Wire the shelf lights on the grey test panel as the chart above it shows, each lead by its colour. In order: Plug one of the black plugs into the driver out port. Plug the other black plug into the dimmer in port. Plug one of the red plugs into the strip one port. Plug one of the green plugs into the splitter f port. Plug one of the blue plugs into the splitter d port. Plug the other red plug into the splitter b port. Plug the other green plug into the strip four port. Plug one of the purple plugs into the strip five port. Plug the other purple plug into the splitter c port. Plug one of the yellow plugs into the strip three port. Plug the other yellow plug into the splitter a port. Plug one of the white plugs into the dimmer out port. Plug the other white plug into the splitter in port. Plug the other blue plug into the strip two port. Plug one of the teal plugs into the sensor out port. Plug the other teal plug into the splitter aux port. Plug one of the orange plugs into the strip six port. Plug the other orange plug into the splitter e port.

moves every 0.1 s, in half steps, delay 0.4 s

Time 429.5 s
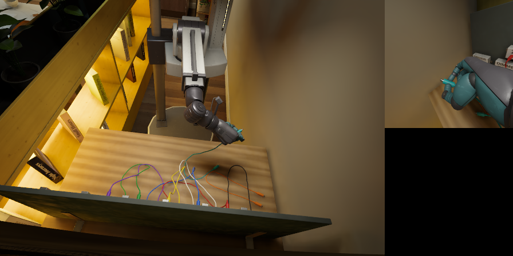C554 R566661365569559541551500414000t518536605i519556603m507533570r492529564l483531557e513634392

R486402497506504489500
R489402496507506485500
R489400496507508485500
R489400496507508485500
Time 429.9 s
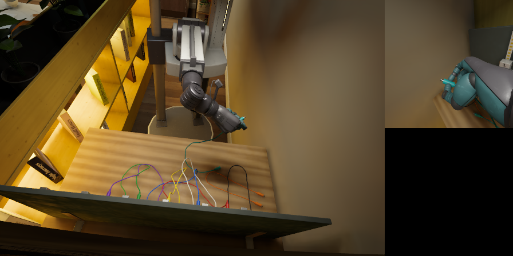C554 R561640365570558541551500414000t518536605i519556603m507533570r492529564l483531557e510617392

R489400496510506484500
R489398496508506484500
R480402497507506485500
R463410498506506489500
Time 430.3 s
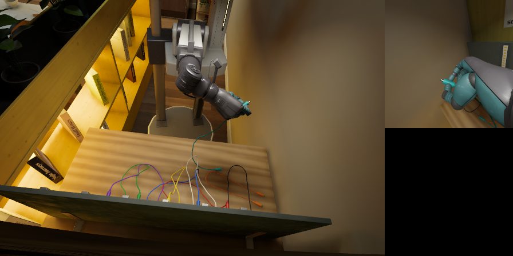C554 R559618365577550540547500412000t518536605i519556603m507533570r492529564l483531557e506603393

R448420499503504491500
R435430499
R426438500501500496500
R422444501
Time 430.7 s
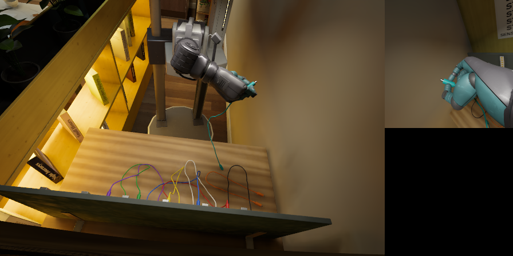C554 R556596365583540539542500409000t518536605i519556603m507533570r492529564l483531557e503589393

R418454504501506498500
R413468507500514500500
R413484509500522500500
R413500509501528498500
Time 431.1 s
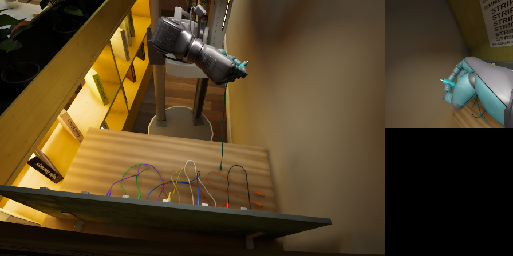C554 R543580366585537537540500408000t518536605i519556603m507533570r492529564l483531557e491577394

R410508510501532498500
R410510512500534500500
R409514507502530501500
R407524500502520501500t503517487i503486491r499500498
